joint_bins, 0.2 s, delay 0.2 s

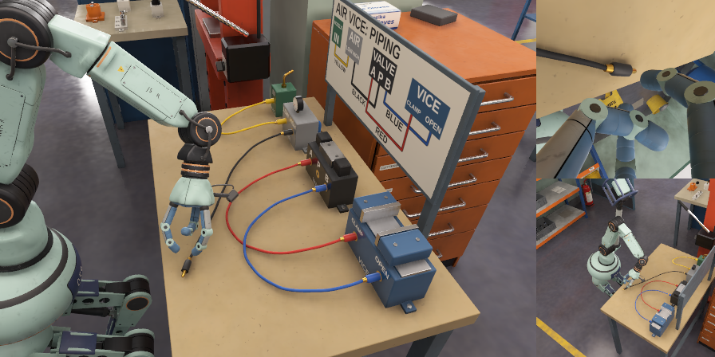R joints 7 8 115 -38 64 131, 335 -189 49, -27 -55 -79, -34 -72 61, 35, tips 0 28 103, 21 12 147, -21 12 147. Torso joints 106. Base. Camera 342 -771 711, 22 73 -64, 96 -28 1

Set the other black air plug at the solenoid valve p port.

129 134 131 125 121 134 64 128 128 128 128 128 128 128 128 128 128 128 128 128
